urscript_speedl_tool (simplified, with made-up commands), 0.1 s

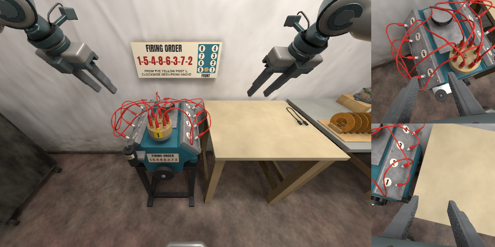R 277 219 441, -10 89 44, 99 6 10, 56. L -298 203 439, 10 88 47, 98 -1 -21, 56. Base. Head 0 40. Camera 572, 0 65 76, 100 0 0

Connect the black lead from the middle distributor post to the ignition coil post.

right: speedl(in_tool([0.003, 0.009, -0.008, 0.02, 0.04, -0.05]), a=5)
right: rq_move(143)
left: speedl(in_tool([0.001, 0.003, 0.000, 0.00, 0.00, 0.00]), a=5)
left: rq_move(143)
set_base([0.000, 0.000, 0.00])
set_head([0.00, 0.00])
